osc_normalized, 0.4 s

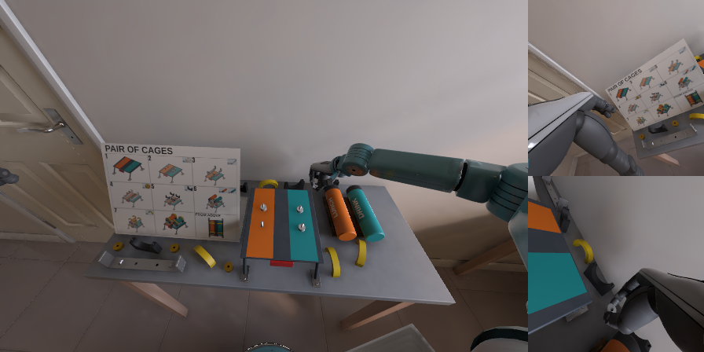R 560 -335 845, 0 0 -100, 99 13 0, 5, tips 16 33 123, 16 62 125, 6 45 63. L 389 299 1151, 0 0 -100, -100 0 0, 96, tips 15 12 123, 21 -106 124, 4 -106 125. Base. Head -15 43. Camera 163 -22 1329, 71 -19 -68, -26 -96 0

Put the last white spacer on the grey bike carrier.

[-0.097, 0.356, 0.362, -0.002, -0.006, 0.401, 1.00, -0.005, 0.007, 0.001, -0.001, -0.006, -0.004, 0.000, 0.000, 0.000, 0.000, 0.000, 0.000, 0.000, 0.000, 0.000, -1.00, 0.000, 0.000, 0.000, 0.000, 0.000, 0.000, 0.000, 0.000, 0.000, 0.000, 0.000, 0.000, 0.000, 0.000]
